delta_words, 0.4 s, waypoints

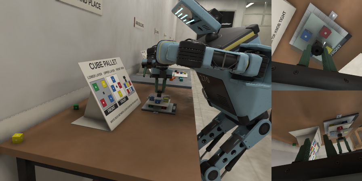R 90 207 1275, -18 72 -67, 96 0 -26, 34. L 146 250 1035, -1 100 -2, 99 2 11, 28. Base. Camera 352, 1 24 97, 100 -5 0

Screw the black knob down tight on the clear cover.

R down 1 away 1 L up 1 away 5 cw 50 close 28 B500500500
